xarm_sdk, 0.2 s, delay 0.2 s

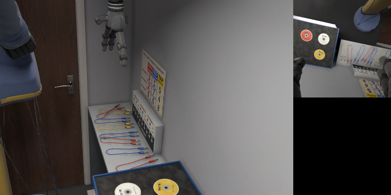R 404 -577 745, 1 3 -100, 3 100 3, 152, tips 0 -92 177, 15 90 178, -15 90 178. Base. Camera -64 -1661 1144, 45 77 -45, 88 -48 6
arm.set_servo_cartesian([403.9, -576.9, 744.7, 178.2, 0.3, 178.0])
arm.set_gripper_position(850)
arm.move_thumb(0.0, -91.8, 176.7)
arm.move_index(15.2, 90.2, 178.2)
arm.move_middle(-15.2, 90.2, 178.2)
base.move(0.0, 0.0, 0.0)

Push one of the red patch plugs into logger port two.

arm.set_servo_cartesian([404.7, -589.1, 716.3, 176.0, 0.8, 175.6])
base.move(-0.1, 0.1, 0.0)
